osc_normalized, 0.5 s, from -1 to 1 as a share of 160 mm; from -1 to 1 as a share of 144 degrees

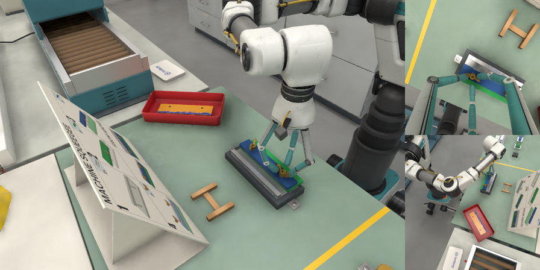R 596 7 907, 0 0 -100, -14 -99 0, 25, tips 0 -19 199, 17 9 200, -16 9 199. Camera 1009 277 1427, -43 -62 -66, -78 62 -7

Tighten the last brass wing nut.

[0.001, 0.033, -0.001, 0.001, 0.000, -0.216, 0.72, 0.000, 0.000, 0.000, 0.000, 0.000, 0.000, 0.000, 0.000, 0.000]
